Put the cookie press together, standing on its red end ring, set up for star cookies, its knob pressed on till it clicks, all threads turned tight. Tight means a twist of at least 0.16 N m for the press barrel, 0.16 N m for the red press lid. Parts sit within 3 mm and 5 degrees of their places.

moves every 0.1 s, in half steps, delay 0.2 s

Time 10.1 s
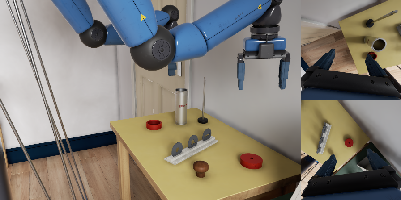C517 R574550429506600504598495480094e501518398 L523559535506600503487504401094e450516497

hold
R490504503500490500500
R475512509500472500496
R465520514498448500500
R461520514498422500497
R459522515498406500500
R462522516500402498500
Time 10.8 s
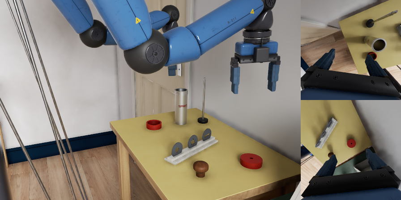C517 R570552430505600504600495502090e498519398 L523560535506600503486504401094e450516497

R464522516500400498500
R463522514500400498495
R463524514502398498500
R463524514504398498497
R463524514504400498500
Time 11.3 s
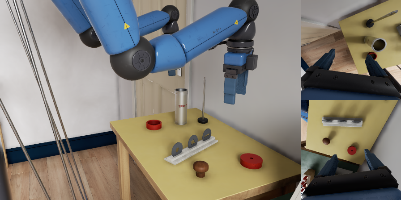C517 R559558435501600506558494581082e490523397 L523560535506600503486504401094e450516497

R465526514504400498497
R467528514504398496500
R467528514506398495497
R467528514508400495500
R469530513508400495497
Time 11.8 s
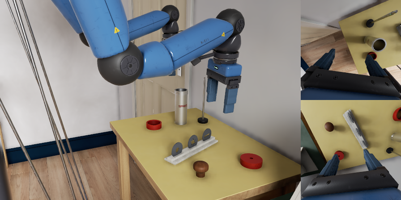C517 R549567439496600508456491589073e484525395 L523560535506600503486504401094e450516497

R471534511508400495500
R473534513509400493497
R473536513511400493500
R477536511511398493500
R481538510511402493500
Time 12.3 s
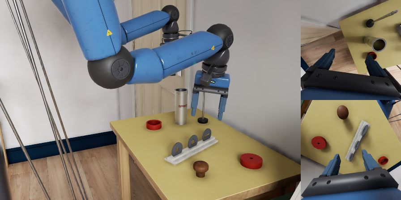C517 R541575443493599511403490524067e479526393 L523560535506600503486504401094e450516497

R483542510511406493497
R487544507509426493500
R490542505506454495500
R494528503504476498500
R498510502
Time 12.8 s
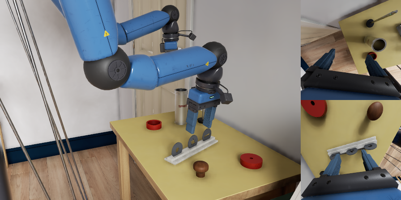C517 R536587446489599512422499437064e477527393 L523560535506600503486504401094e450516497

hold
hold
R500502500
R498514500
R496528502
R496532504
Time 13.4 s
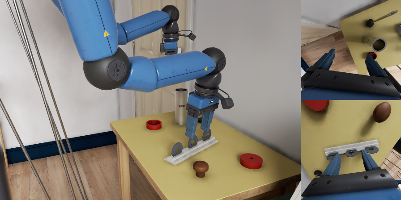C517 R535590446488598513426500432064e477527393 L523560535506600503486504401094e450516497

R496532504
R496530502
R496524502
R498514502
hold
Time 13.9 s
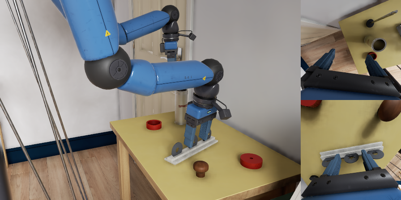C517 R535598447488598513426500432064e477527394 L523560535506600503486504401094e450516497

hold
R500498500500500500479
hold
hold
hold
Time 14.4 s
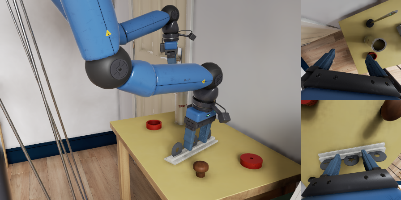C517 R534601447488598513426500432064e478527394 L523560535506600503486504401094e450516497

hold
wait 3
R500476500
R498452502
R491440511502492498500
R483440524507482493500
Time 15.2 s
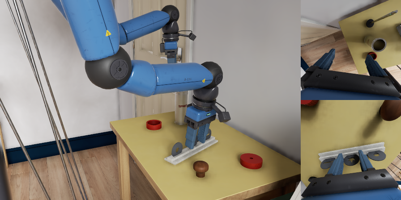C517 R534599447489598513426500432047e477527394 L523560535506600503486504401094e450516497

R471458547518458482500
R461480567525436471500
R456492573526428465500
R458494575526426459500
R458498575525426455500
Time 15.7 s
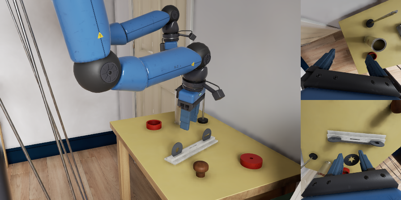C517 R529586457497598522451518414047e471528391 L523560535506600503486504401094e450516497

R458500573521428451500
R458502573518430448500
R458502573516430444500
R458504571512434440500
R460506573509438437500
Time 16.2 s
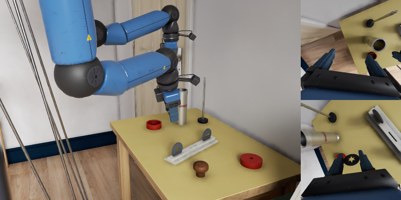C517 R518586476513590542521539411047e463529386 L523560535506600503486504401094e450516497

R460510571507442437500
R459516567506448441500
R469526550504466459500
R481530528502482480500
R491520511501492492500
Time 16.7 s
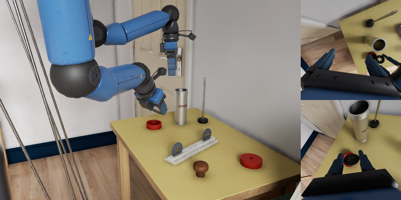C517 R506588497530571564586508450047e462529387 L523560535506600503486504401094e450516497

hold
hold
R502500500
hold
R500502500
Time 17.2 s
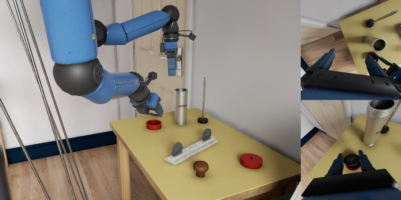C517 R503593501532567567590500457047e463529389 L523560535506600503486504401094e450516497

R500510500
R502518500
R502520500
R502518500
R500516500
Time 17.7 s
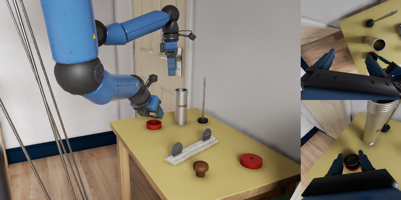C517 R504595501532567567590500457047e463529390 L523560535506600503486504401094e450516497

R500514500
hold
R500502500
hold
hold
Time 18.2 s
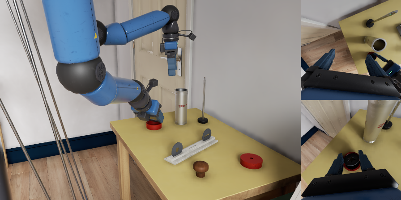C517 R504599501532567567590500457047e463529392 L523560535506600503486504401094e450516497

R500500500500502500514
hold
hold
hold
hold
hold
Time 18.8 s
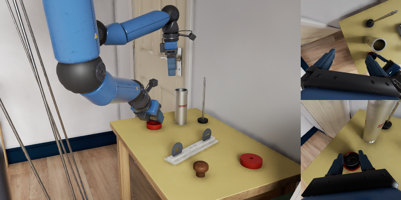C517 R504599502532567566590500456054e463528392 L523560535506600503486504401094e450516497

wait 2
R498476498 L480508504498502496500
R500450498498502500505 L459518509495504490497
R510426499498508500500 L441532509490506479500
R520410500498514500510 L430540506486510465495
R538406500496518500500 L423548498483512460500
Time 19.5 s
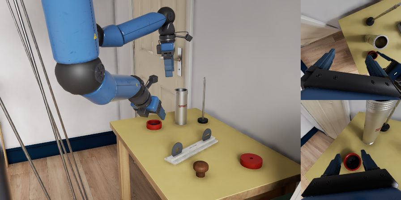C517 R504596501532568566590500456061e463529390 L521561536508600501485503401094e445518497

R557410502496520502514 L426550488483514458500
R573426504498518502500 L435554473483512458500
R580448509498516502500 L442558462485512457495
R564480515498512500500 L452558449487512455500
R540504518498506500500 L461556438487510455500
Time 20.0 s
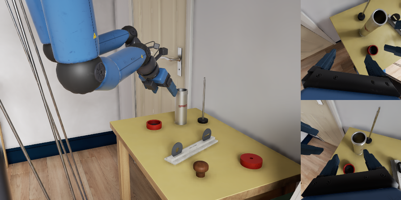C517 R516570501541570559582500442075e464528392 L499575534544588483473494404089e418528486

R517508512 L472554427487510455500
L483550421487510455496
L499546418489508459500
L513540420492506463500
L521532439495504476500
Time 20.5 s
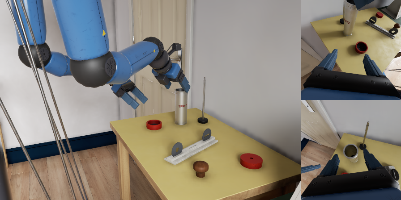C517 R526569505544571555578500438075e468527399 L490590516574559467462496408080e406529472

L524522465499502490500
L516512484500502496500
hold
R500500500
hold
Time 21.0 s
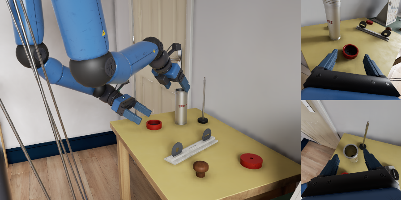C517 R526569505544571555578500438075e468527399 L494598502582542462458500409080e405529472

hold
hold
R507510507 L513506494
R514520517 L527512489
R514524519 L533514486
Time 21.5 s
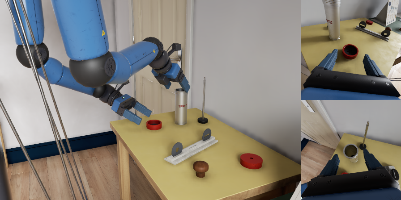C517 R526569505544571555578500438075e468527399 L494598502582542462458500409080e405529472

R514522517 L531514487
R514520517 L527512489
R509516513 L523510489
R505508508 L511506493
L502502498
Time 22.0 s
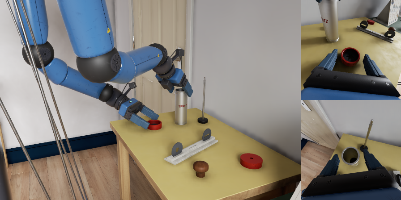C517 R530575509544571555578500438075e471526404 L502602499582542462458500409080e408529476

hold
R498500498500500500469 L500498500500500500463
hold
R500500500 L500500500
hold
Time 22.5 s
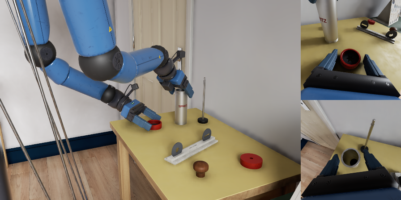C517 R531576510544571555578500438075e472525406 L504603498582542462458500409080e409529477

hold
hold
hold
hold
hold
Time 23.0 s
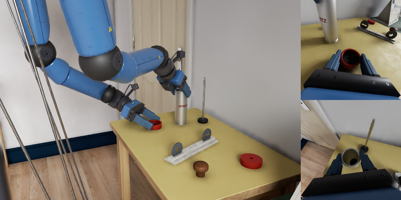C517 R531576510544571555578500438052e472525406 L504603498582542462458500409059e409529477

hold
R500478500
R496456498
R473444491500496500500
R445446480500490500500
R420458471500486498500
R406474466500484500500
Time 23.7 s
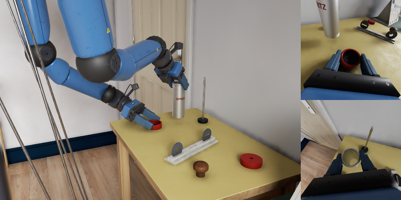C517 R527567509542571556580500440052e470526404 L504603498582542462458500409059e409529477

R408496466502486500500
R420516471502488500500
R454534483500492500500
R485538496
R498526500
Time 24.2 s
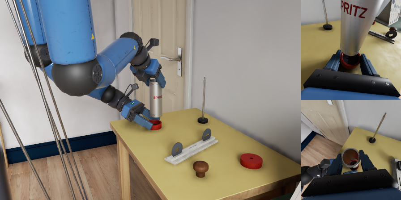C517 R504565500536570561587500450052e462529389 L504603498582542462458500409059e409529477

hold
hold
R500498498
hold
hold
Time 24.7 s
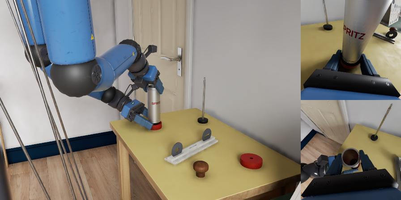C517 R503569501535571561587500450052e462529387 L504603498582542462458500409059e409529477

R500502500
R500506500
R500508498
R500508498
R500510498
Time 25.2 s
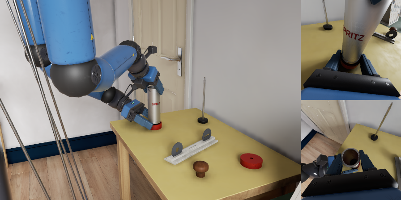C517 R503570500535571561587500450052e462529387 L504603498582542462458500409059e409529477

R500510498
R500506500
R500502500
hold
hold
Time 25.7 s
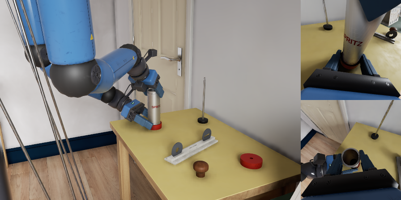C517 R503573500535571561587500450052e462529387 L504603498582542462458500409059e409529477

R500500500500500500518
hold
hold
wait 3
R500500500494500503500
R500502498483500510500
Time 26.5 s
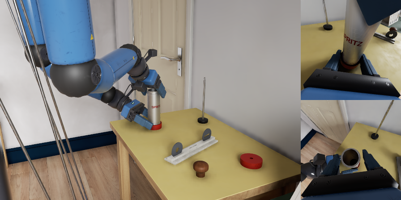C517 R503573500535571561587500450070e462529387 L504603498582542462458500409059e409529477

R500504498470500517500
R498504500456500525500
R496504498447500530497
R498500496443500530500
R497498494447500530500
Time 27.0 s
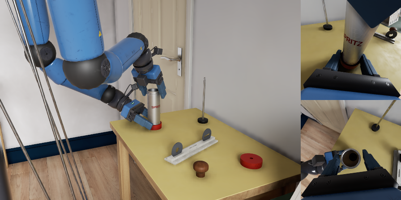C517 R503574500523589540587500450070e465528398 L504603498582542462458500409059e409529477

R497496494453500527500
R497496494466506520500
R498496498485514508494
R498498498496516502480
R500500498500508500500
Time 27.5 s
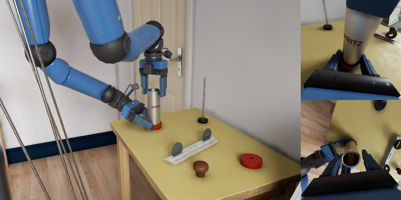C517 R503574499500600500585500448061e475518423 L504603498582542462458500409059e409529477

hold
R500500500
R500500500500520500500
R500500500500556500500
R500500500500584500500
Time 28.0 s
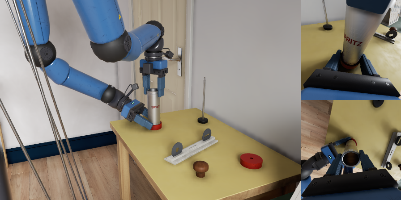C517 R503574499500600500581500441052e475517424 L504603498582542462458500409059e409529477

R500500500500598500500
R500500500500604500500
R500500500500604500500
R500500500500604500500
R498500500500606500500
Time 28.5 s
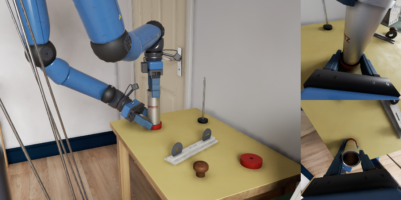C517 R503574498500600500509500400052e476517424 L504603498582542462458500409059e409529477

R498500500500606500500
R500500500500606500500
R500500502500606500500
R500500502500604500500
R500500500500604500500
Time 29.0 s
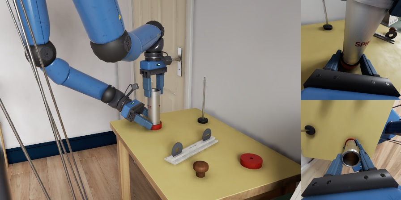C517 R503574498500600500421500439052e475517423 L504603498582542462458500409059e409529477

R500500500502606500500
R500500500500606500500
R500500502500606500500
R500500502500604500500
R500500500500604500500
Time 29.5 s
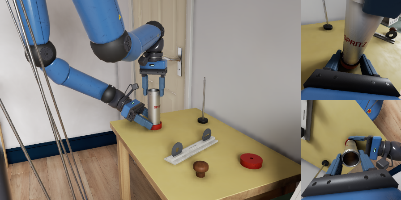C517 R502574498500600500406500534052e475517423 L504603498582543462458500409059e409529477

R500500500500606500500
R500500500500606500500
R500500500500598500500
R502500500500586500500
R502500500500560500510
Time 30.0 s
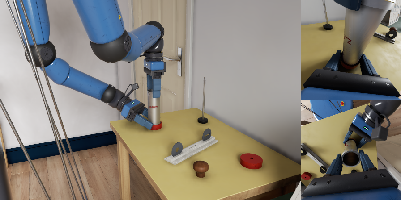C517 R502574499500600500478500598052e475517423 L504603498582543462458500409059e409529477

R500500500500528500508
hold
R500500500
R500500500500480498500
R500500500500446498500
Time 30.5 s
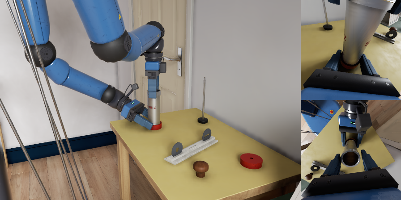C517 R502574499500600500515500599062e476517424 L504603498582542462458500409059e409529477

R500500500500418500500
R500498498500404500500
R500498500500400500500
R500500500500400500500
R500500500500400500500
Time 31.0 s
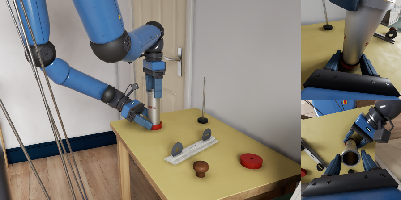C517 R503574499500600500460500592060e475517423 L504603498582542462458500409059e409529477

R500500498500398500500
R498500498500398500500
R498500500500398500500
R500500500500398500500
R500498500500400500500
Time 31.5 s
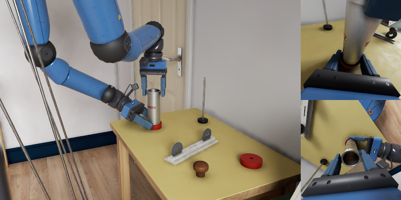C517 R502574498500600500400500509060e475518423 L504603498582542462458500409059e409529477

R500498500500400500500
R500500500500398500500
R500500500500398498500
R500500500500398498500
R500500500500398500500
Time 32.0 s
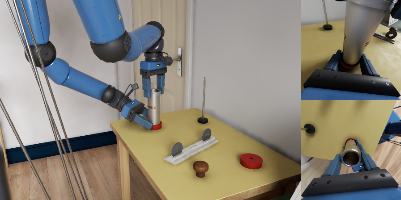C517 R502574499500600500429500430060e475517423 L504603498582542462458500409059e409529477

R500498500500400500500
R500498500500406500500
R500500498500418500500
R500500498500442500486
R500500500500474500500
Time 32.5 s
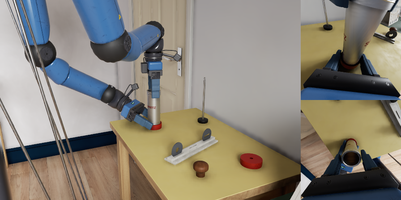C517 R503574499500600500524500403060e475517423 L504603498582542462458500409059e409529477

hold
hold
hold
hold
hold
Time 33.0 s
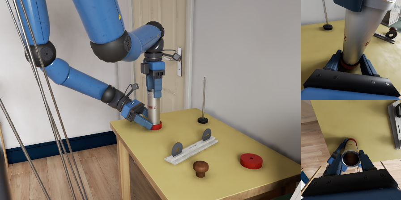C517 R503574499500600500541500409052e475517423 L504603498582542462458500409059e409529477

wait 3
R500498500500538500500
R500500500500576500500
R500500500500594500500
R498500500500602500500
R498500500500604500500
R500500500500606500500
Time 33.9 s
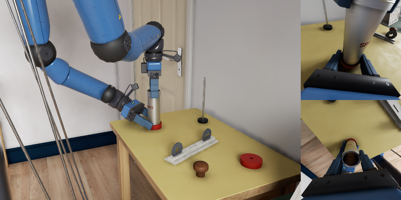C517 R503574499500600500505500400052e475517423 L504603498582542462458500409059e409529477

R500500500500606500500
R500500500500606500500
R500500500500604500500
R500500502502604500500
R500500502502606500500
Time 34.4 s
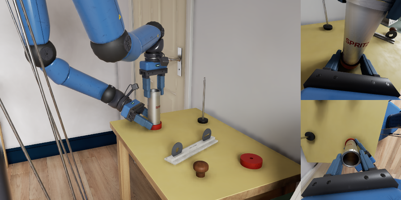C517 R503574498500600500413500451052e475517424 L504603498582542462458500409059e409529477

R500500500500606500500
R500500500500606500500
R500500500500604500500
R500500500500606500500
R500500500500606500500
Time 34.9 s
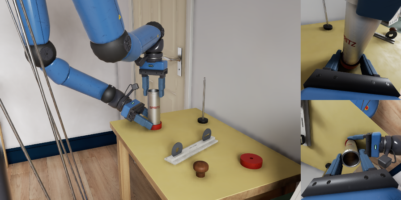C517 R502574498500600500412500547052e475517423 L504603498582542462458500409059e409529477

R500500500500604500500
R502500500500604500500
R502500500500606500500
R500500500500604500500
R500500500500592500500
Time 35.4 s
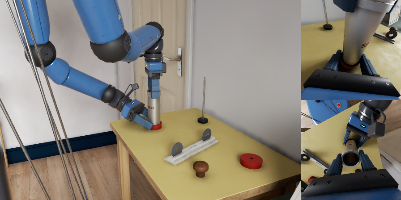C517 R502575498500600500492500600052e475517423 L504603498582543462458500409059e409529477

R500500500500576500510
R500500500500544500509
hold
hold
R500498500500494500500
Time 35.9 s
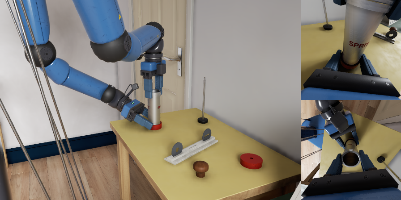C517 R502575499500600500561500579052e475517424 L504603498582542462458500409059e409529477

R500498500500464500500
R500500500500430500500
R500500500500410500500
R500498500502402500500
R500498500502400500500
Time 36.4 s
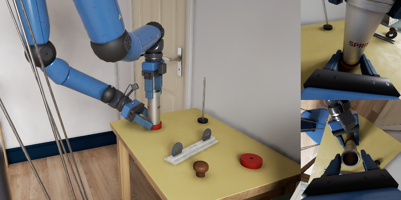C517 R503575499500600500547500588061e475517424 L504603498582542462458500409059e409529477

R500500498500400500500
R500500498498398500500
R500500500500398500500
R500500500500398500500
R500500500500400500500
